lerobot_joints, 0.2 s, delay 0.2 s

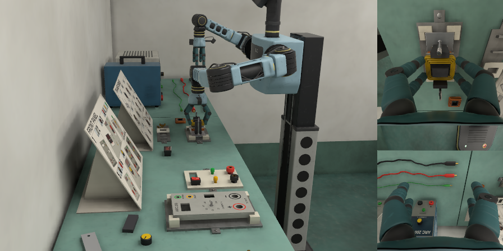R joints -64 77 89 119 97 -114 -73, 313 -455 267, 0 0 -100, 0 100 0, 112, tips 19 -66 131, 19 66 131, -19 66 131, -19 -66 131. L joints 81 21 -95 108 -101 84 85, 376 8 73, 0 0 -100, 100 -3 0, 53, tips 19 35 131, 19 -34 131, -19 -34 131, -19 35 131. Torso joints 737. Base. Camera 608 1778 635, -10 -94 -31, -99 11 1
{"right_j1.pos": -64.0, "right_j2.pos": 76.9, "right_j3.pos": 89.4, "right_j4.pos": 118.9, "right_j5.pos": 97.3, "right_j6.pos": -114.4, "right_j7.pos": -72.7, "right_grip.pos": 100, "right_thumb_x.pos": 18.6, "right_thumb_y.pos": -65.8, "right_thumb_z.pos": 131.2, "right_index_x.pos": 18.6, "right_index_y.pos": 65.7, "right_index_z.pos": 131.2, "right_middle_x.pos": -18.6, "right_middle_y.pos": 65.7, "right_middle_z.pos": 131.2, "right_ring_x.pos": -18.6, "right_ring_y.pos": -65.7, "right_ring_z.pos": 131.2, "left_j1.pos": 80.7, "left_j2.pos": 21.5, "left_j3.pos": -95.4, "left_j4.pos": 107.7, "left_j5.pos": -101.0, "left_j6.pos": 84.2, "left_j7.pos": 85.4, "left_grip.pos": 47, "left_thumb_x.pos": 18.6, "left_thumb_y.pos": 34.6, "left_thumb_z.pos": 130.6, "left_index_x.pos": 18.6, "left_index_y.pos": -34.2, "left_index_z.pos": 130.9, "left_middle_x.pos": -18.6, "left_middle_y.pos": -33.7, "left_middle_z.pos": 131.1, "left_ring_x.pos": -18.6, "left_ring_y.pos": 35.1, "left_ring_z.pos": 131.1, "t1.pos": 736.6, "forward.pos": 0.0, "left.pos": 0.0, "turn_left.pos": 0.0}

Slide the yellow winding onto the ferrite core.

{"right_j1.pos": -64.0, "right_j2.pos": 76.9, "right_j3.pos": 89.4, "right_j4.pos": 118.9, "right_j5.pos": 97.3, "right_j6.pos": -114.4, "right_j7.pos": -72.6, "right_grip.pos": 100, "right_thumb_x.pos": 18.6, "right_thumb_y.pos": -65.8, "right_thumb_z.pos": 131.2, "right_index_x.pos": 18.6, "right_index_y.pos": 65.7, "right_index_z.pos": 131.2, "right_middle_x.pos": -18.6, "right_middle_y.pos": 65.7, "right_middle_z.pos": 131.2, "right_ring_x.pos": -18.6, "right_ring_y.pos": -65.7, "right_ring_z.pos": 131.2, "left_j1.pos": 79.8, "left_j2.pos": 21.4, "left_j3.pos": -96.2, "left_j4.pos": 107.2, "left_j5.pos": -102.1, "left_j6.pos": 83.2, "left_j7.pos": 85.3, "left_grip.pos": 34, "left_thumb_x.pos": 18.6, "left_thumb_y.pos": 25.6, "left_thumb_z.pos": 129.0, "left_index_x.pos": 18.6, "left_index_y.pos": -17.1, "left_index_z.pos": 128.1, "left_middle_x.pos": -18.6, "left_middle_y.pos": -16.5, "left_middle_z.pos": 128.1, "left_ring_x.pos": -18.6, "left_ring_y.pos": 17.4, "left_ring_z.pos": 128.3, "t1.pos": 736.6, "forward.pos": 0.0, "left.pos": -0.1, "turn_left.pos": 0.0}
